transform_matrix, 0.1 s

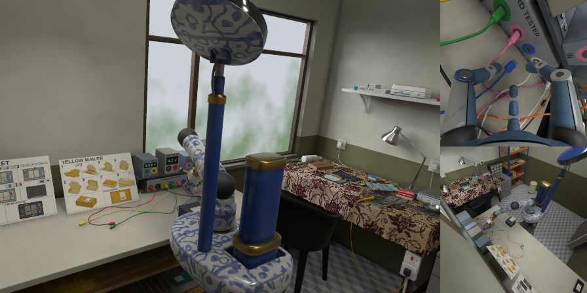R 696 -275 60, 70 -15 -70, 16 -92 35, 49, tips 0 -32 147, 29 16 146, -28 16 146. Base. Camera -878 784 818, 75 -61 -26, -61 -79 9
matrix: 0.699 0.163 0.696 0.696 0.360 -0.921 -0.146 -0.275 0.618 0.353 -0.703 0.060; gripper: 0.049; thumb: 0.000 -0.032 0.147; index: 0.029 0.016 0.146; middle: -0.028 0.016 0.146
base: 0.000 0.000 0.000

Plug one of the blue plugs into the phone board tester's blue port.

matrix: 0.702 0.154 0.696 0.703 0.360 -0.920 -0.159 -0.278 0.615 0.361 -0.701 0.055; gripper: 0.037; thumb: 0.000 -0.027 0.147; index: 0.020 0.011 0.146; middle: -0.024 0.014 0.146
